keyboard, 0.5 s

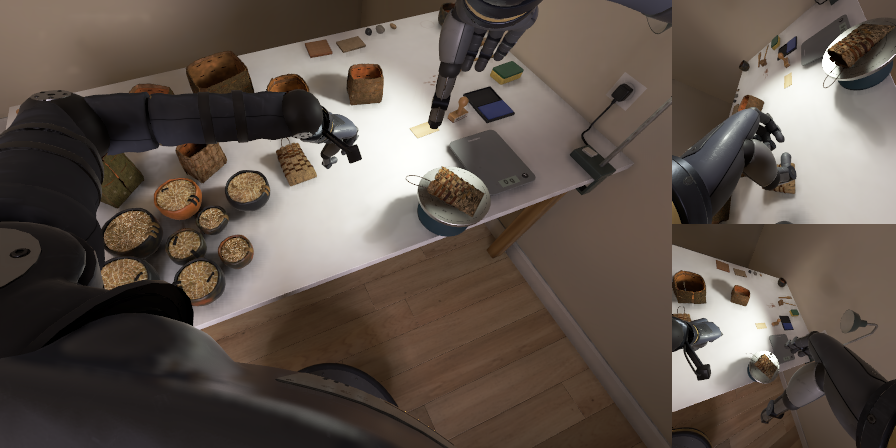R 136 252 339, 0 100 0, 40 0 92, 96, tips 15 -12 123, 21 106 124, 4 106 125, -13 107 122, -28 104 102. L 5 551 491, -9 99 7, -65 0 -76, 9, tips 17 -30 107, 18 -63 108, 6 -43 74, -10 -40 66, -21 -39 59. Camera 753, 0 86 50, 100 0 0

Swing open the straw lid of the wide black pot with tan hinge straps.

L> a117 w9 k2 e3 l2 x1 thumb 0 -5 1 index 0 -3 1 middle 0 0 1 ring 0 0 1
